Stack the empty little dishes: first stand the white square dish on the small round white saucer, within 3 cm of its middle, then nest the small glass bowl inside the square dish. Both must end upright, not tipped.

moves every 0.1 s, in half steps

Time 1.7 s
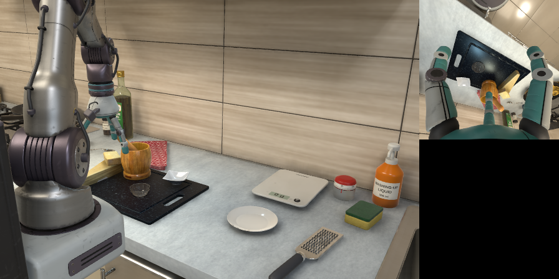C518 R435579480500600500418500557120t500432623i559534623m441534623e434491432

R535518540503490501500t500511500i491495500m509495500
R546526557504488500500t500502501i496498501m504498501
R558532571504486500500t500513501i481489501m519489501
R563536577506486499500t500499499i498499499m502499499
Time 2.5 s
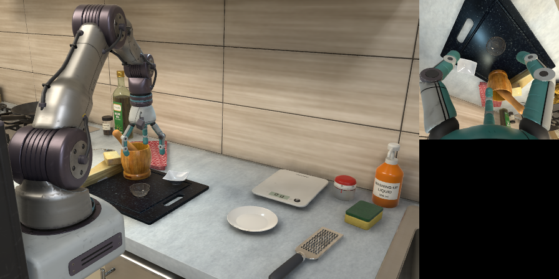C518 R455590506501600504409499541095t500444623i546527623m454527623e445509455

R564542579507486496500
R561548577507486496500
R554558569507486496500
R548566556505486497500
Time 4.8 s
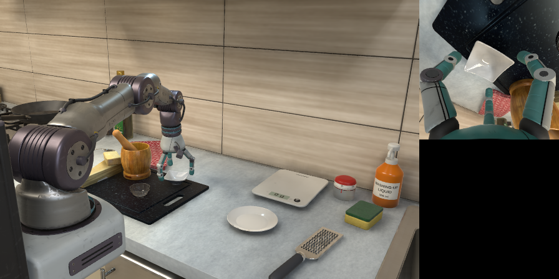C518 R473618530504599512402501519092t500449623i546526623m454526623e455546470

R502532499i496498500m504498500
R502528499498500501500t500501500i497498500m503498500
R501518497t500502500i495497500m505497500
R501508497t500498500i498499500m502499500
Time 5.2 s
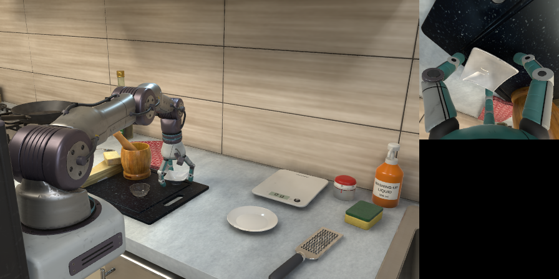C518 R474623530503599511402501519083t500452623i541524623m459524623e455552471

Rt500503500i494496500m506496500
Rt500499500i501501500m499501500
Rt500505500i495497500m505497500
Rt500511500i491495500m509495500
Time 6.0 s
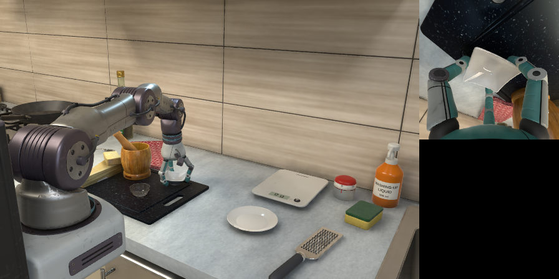C518 R474623530503599511402501519063t500461623i532519623m467519623e455552471

Rt500502499
Rt500504499i493496499m507496499
Ri494497499
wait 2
R501484497500506500500
R503470494501510502500
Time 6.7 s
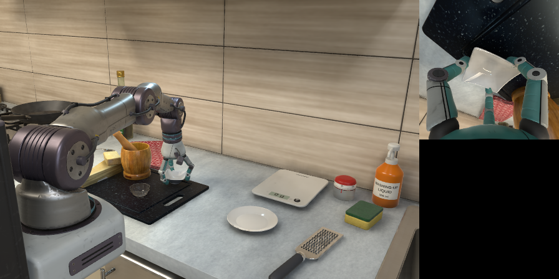C518 R474621531503599511402501522061t500462623i531518623m468519623e455552471

R517454480499514503500
R532450463496516502500
R553460443496518502500t500504500i495497500m505497500
R567476426496520502500
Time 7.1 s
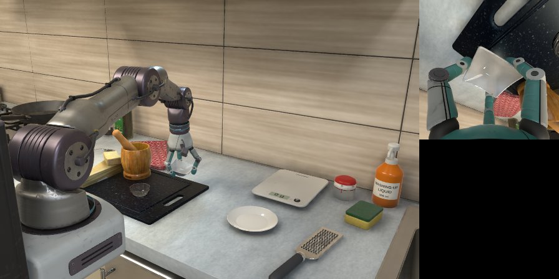C518 R481613523504600509405501533056t500464623i529517623m470517623e459540468

R574488418496520502500
R576494417496520502500m505497499
R576498417495520503500
R576498417495520503500
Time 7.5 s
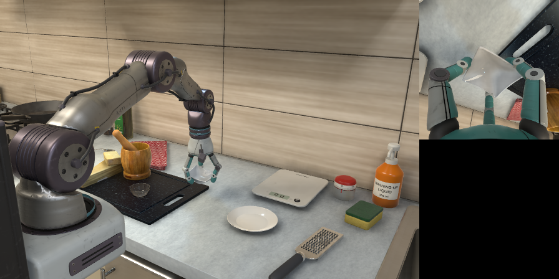C518 R495612508504600506410501544056t500464623i529517623m471517623e467530460

R576500417496520502500
R576498417496520502500
R576498417496520502500
R576498417496520502500
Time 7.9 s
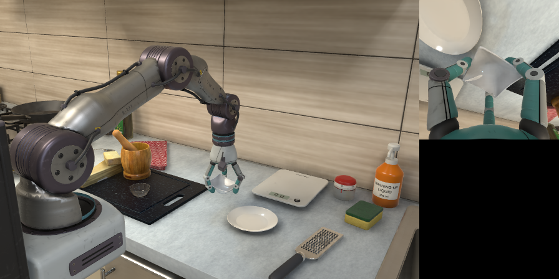C518 R510612492503600503417501556056t500464623i529517623m471517623e477527452

R573502421497518504500
R569506425497518504500
R557510436497518504500
R544512450499516503500
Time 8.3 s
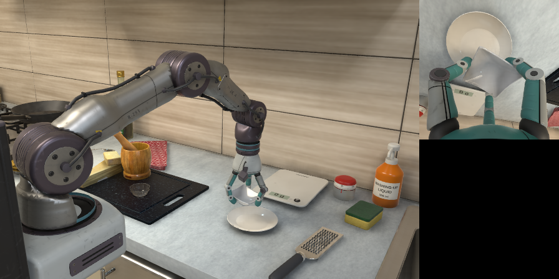C518 R525614476501600500427500568056t500464623i529517623m471517623e485529445

R528514467498514501500
R515512481500510500500
R504510491500506500500
hold
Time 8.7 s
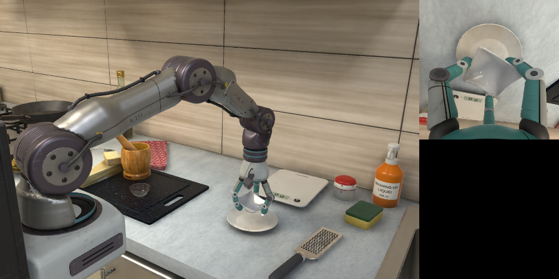C518 R528617473500600500431500572056t500464623i529517623m471517623e488532443

R501500497
hold
hold
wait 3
R497500499
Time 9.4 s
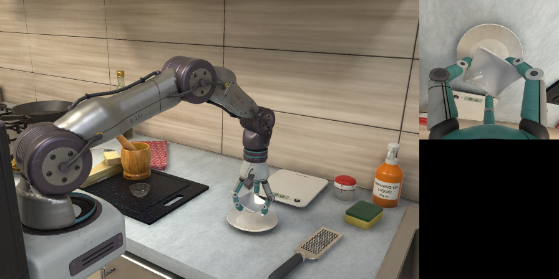C518 R528617473500600500431500572056t500464623i529517623m471517623e489532443

hold
hold
hold
R499510498
R498522501
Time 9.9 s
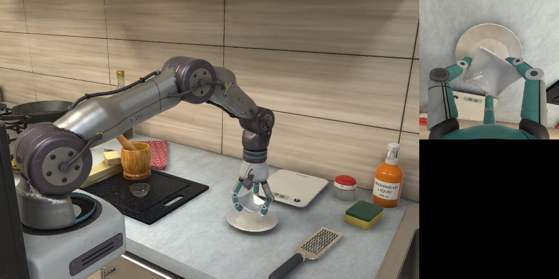C518 R528618473500600500431500572056t500464623i529517623m471517623e489532443

R498530501
R500530500
R499524498
R499516498i497497499m503499499
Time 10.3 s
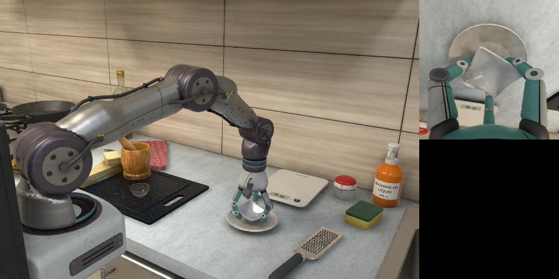C518 R528624474500600500431500572056t500464623i529517623m471517623e489536444

R499506498t500501500i499499500m501499500
Rt500499500i501501500m499500500
R499500498t500496500i503502500m497502500
Rt500495500i504503500m496502500
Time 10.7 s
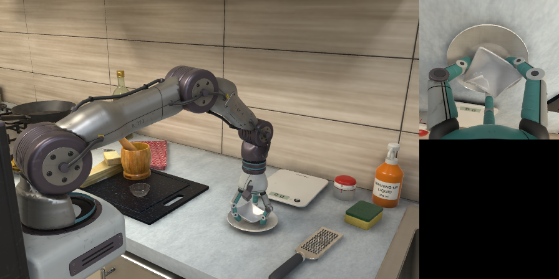C518 R528624474500600500431500572058t500463623i530517623m470518623e490537444

Rt500493500i509505500m492505500
Rt500495500i506504500m494504500
hold
hold
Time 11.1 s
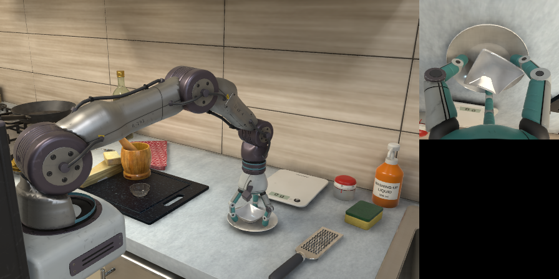C518 R528625474500600500431500572074t500456623i538522623m462522623e490537444

hold
R499496498t500495500i505503500m495503500
R499494498t500492500i507504500m493504500
R499492498
R501494497i504502500
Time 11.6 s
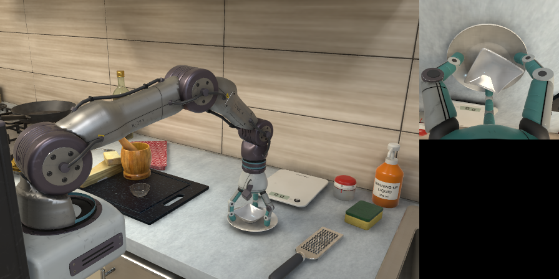C518 R528624474500600500431500572088t500449623i543525623m457525623e489536444

R501492497m498501500
R501490497500498500500
R499478498500494500500
R496466500500488500500
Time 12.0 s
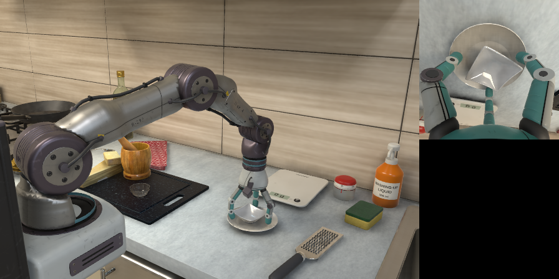C518 R528622474500600500430500572091t500448623i545526623m455526623e489535444

R479450507500482500500
R457444516500480500500
R427456529500478500500
R405476539500476500500t500504500i496498500m504498500
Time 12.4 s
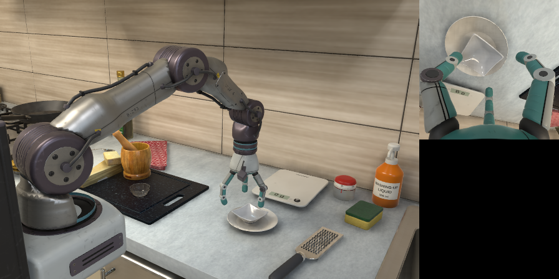C518 R520612477500600500421500561091t500448623i545526623m455526623e483525445

R394492544498476501500t500505500i495497500m505497500
R393498545498476501500t500503500i497498500m503498500
R394498544500476500500t500503500i496498500m504498500
R394498543500476500500t500500501i500500501m500500501
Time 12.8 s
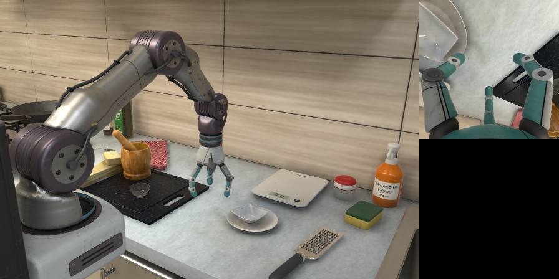C518 R501611485500600500412500548082t500452623i541524623m459524623e471519451

R394498543500476500500t500501500i495497500m505497500
R394500543498476501500t500499500i501501500m499501500
R394500543500476500500
R394500544500474500500
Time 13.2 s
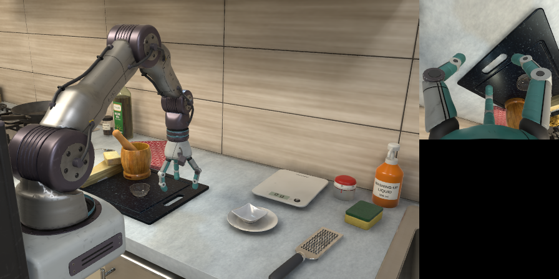C518 R479611494500600500406500533079t500453623i539523623m461523623e459517456

R398500542500476500500
R402502541500476500500
R416506533500478500500
R433510526500480500500
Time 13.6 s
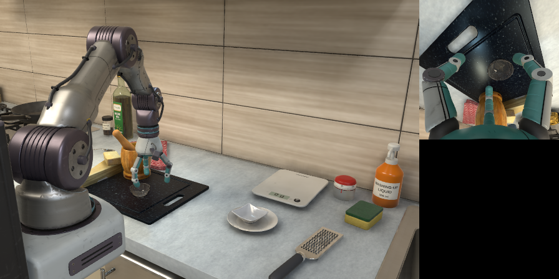C518 R456612504500600500401500514082t500452623i541524623m459524623e447518461

R457510516500484500500
R477510508502486499500
R490506503
R496504500500496500500
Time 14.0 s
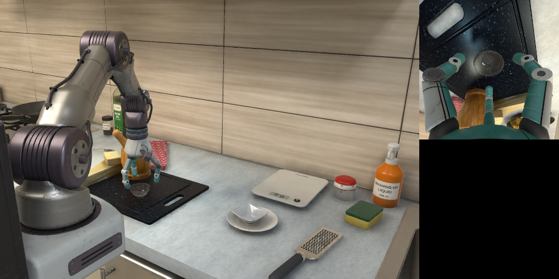C518 R450614507500600500400500505082t500452623i541524623m459524623e443520463

hold
hold
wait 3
R503498496
hold
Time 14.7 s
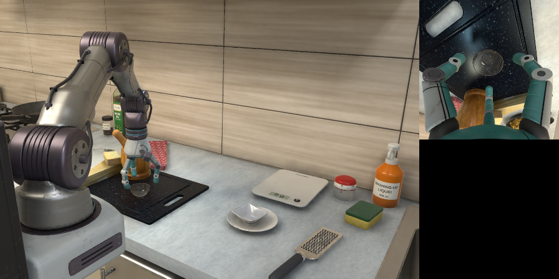C518 R450614507500600500400500504082t500452623i541524623m459524623e443521464

hold
hold
R501514497
R502526499t500505500i496498500m504498500
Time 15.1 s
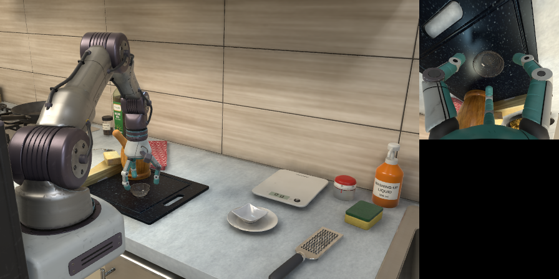C518 R450616507500600500400500504082t500452623i541524623m459524623e443521464

R500530500
R500524500i496498500m504498500
R501514497t500502500
R501504497t500499500i498499500m502499500
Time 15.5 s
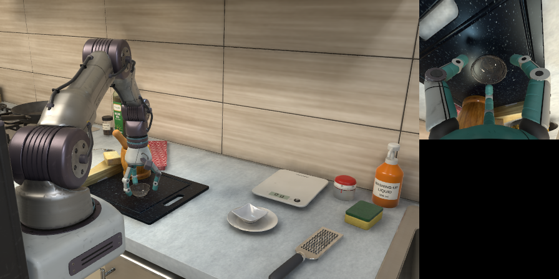C518 R450620507500600499400500504073t500457623i537521623m463521623e444525466

Rt500504499i493496499m507496499
Rt500502500i497498500m503498500
Rt500507499i493496499m507496499
Rt500509500i496498500m504498500
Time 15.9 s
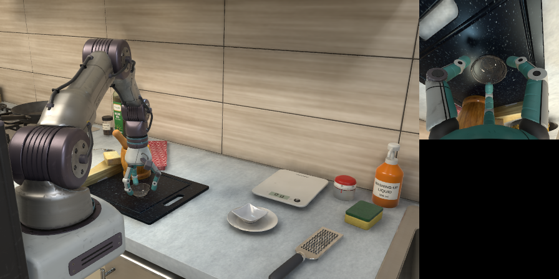C518 R450620507500600500400500504061t500462623i531518623m469518623e444525466

Rt500510500i496498500m504498500
Rt500504501i496498501m504498501
Rt500501500i497498500m504498500
Rt500503499i493496498m508496498
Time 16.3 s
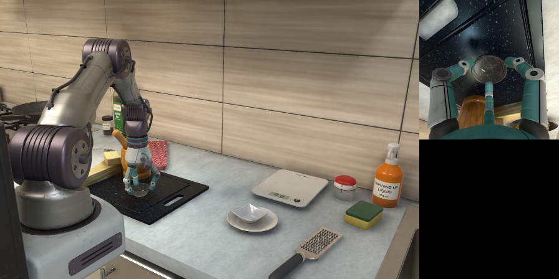C518 R450620507500600500400500504056t500466623i530517623m470517623e444525466

hold
Rt500504499
Ri494497499
Ri494497499
Ri494497499
hold
R501496497500502500500
R501484497500506500500
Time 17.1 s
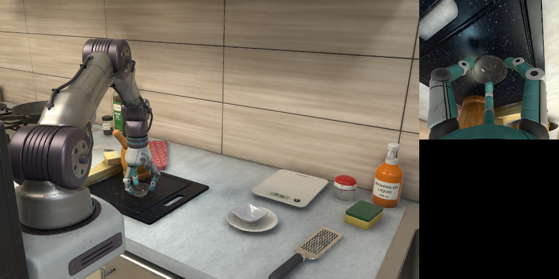C518 R450620507500600499400500505055t500466623i529517623m471517623e444525466

R504468495502512499500
R523452488502518499500
R547444478500520500500
R574456465500522500500
